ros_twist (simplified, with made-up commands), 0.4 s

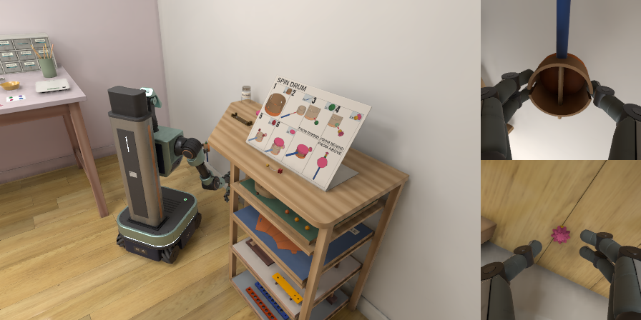R 468 -341 66, 0 0 -100, -3 100 0, 48, tips 0 -33 146, 12 32 147, -12 32 147. L 649 -32 388, 50 -86 10, 86 50 8, 65, tips 0 42 146, 12 -40 147, -12 -41 147. Base. Camera -1233 -987 1544, 81 28 -52, 34 -94 3

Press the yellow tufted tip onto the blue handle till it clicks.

right_twist: {linear: {x: 0.001, y: -0.003, z: -0.002}, angular: {x: 0.00, y: 0.00, z: 0.00}}
right_gripper: {position: 0.015}
right_thumb: {thumb_x: 0.000, thumb_y: 0.067, thumb_z: -0.017}
right_index: {index_x: 0.000, index_y: -0.056, index_z: -0.011}
right_middle: {middle_x: 0.000, middle_y: -0.056, middle_z: -0.011}
left_twist: {linear: {x: 0.000, y: 0.000, z: 0.000}, angular: {x: 0.00, y: 0.00, z: 0.00}}
left_gripper: {position: 0.050}
left_thumb: {thumb_x: 0.000, thumb_y: 0.000, thumb_z: 0.000}
left_index: {index_x: 0.000, index_y: 0.000, index_z: 0.000}
left_middle: {middle_x: 0.000, middle_y: 0.000, middle_z: 0.000}
cmd_vel: {linear: {x: 0.000, y: 0.000}, angular: {z: 0.000}}
